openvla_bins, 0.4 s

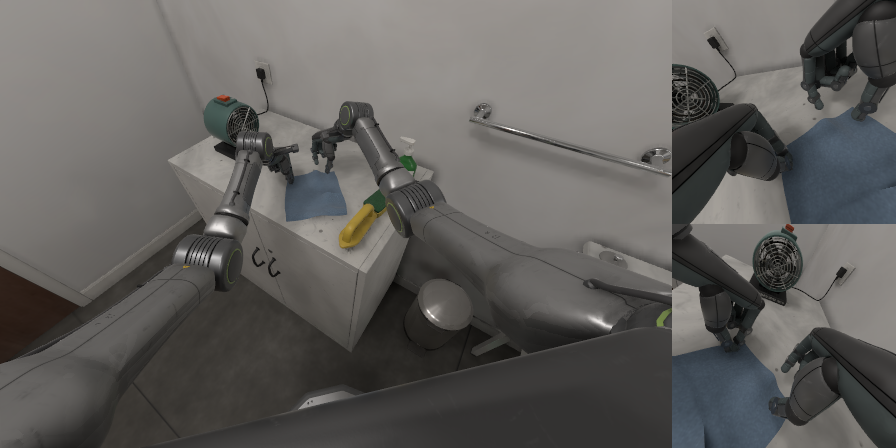R -50 -211 907, -10 69 72, -61 -61 50, 27, tips 17 24 148, 18 88 150, 8 52 87, -11 48 77, -25 46 70. L -161 -162 904, 21 61 76, 10 76 -64, 0, tips 16 -49 148, 20 -59 149, 8 -53 75, -12 -51 67, -26 -50 61. Camera 611, 0 -64 -77

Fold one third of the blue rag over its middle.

123 126 128 130 123 116 59 129 129 128 128 127 128 128 128 128 128 128 128 128 128 128 128 128 128 128 128 128 0 128 128 128 128 128 128 128 128 128 128 128 128 128 128 128
